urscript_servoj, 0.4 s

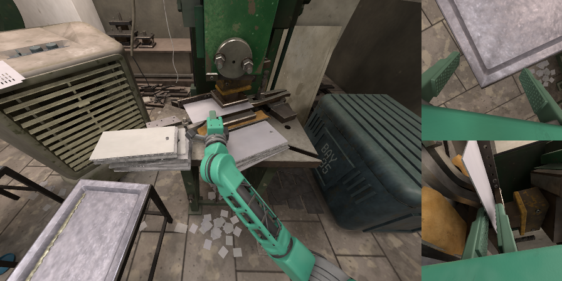R joints 0 -24 53 91 102 60 -57, 566 -404 877, 72 -69 0, 0 0 100, 14. L joints 13 -27 64 90 132 138 116, 449 320 708, 34 0 -94, 0 -100 0, 104. Torso joints 6. Base. Head -47 47. Camera 254 -59 1229, 46 -50 -73, -73 -68 0
servoj([0.0038, -0.4145, 0.9330, 1.5855, 1.7812, 1.0470, -0.9901]) # right
rq_move(221) # right
servoj([0.2269, -0.4659, 1.1124, 1.5763, 2.3046, 2.4111, 2.0327]) # left
rq_move(0) # left
set_torso([0.006])
set_base([0.000, 0.000, 0.0000])
set_head([-0.8254, 0.8207])

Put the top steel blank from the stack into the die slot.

servoj([-0.0367, -0.4729, 0.9410, 1.6456, 1.7421, 1.0905, -0.9957]) # right
servoj([0.2283, -0.4695, 1.1133, 1.5789, 2.3038, 2.4123, 2.0305]) # left
set_base([0.000, 0.000, 0.0001])
